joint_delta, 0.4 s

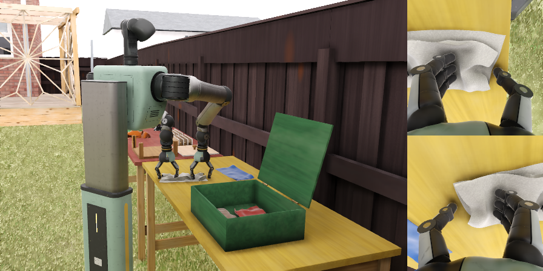R joints 84 9 -125 74 -53 5 31, 545 -62 18, -1 2 -100, -60 80 3, 72, tips 0 -45 145, 23 44 147, 0 45 147, -23 44 146. L joints 84 20 -124 102 -54 -13 115, 429 92 18, 1 -2 -100, -59 81 -2, 72, tips 0 45 145, 23 -44 147, 0 -44 147, -23 -45 147. Torso joints 849. Base. Camera -1222 -1206 634, 83 53 -18, 54 -84 1

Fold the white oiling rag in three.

R498502498486502514488499i500500500m500499499r500500500 L499504498503500498498501t500500500i500500500m500501500r500502500 B500500500
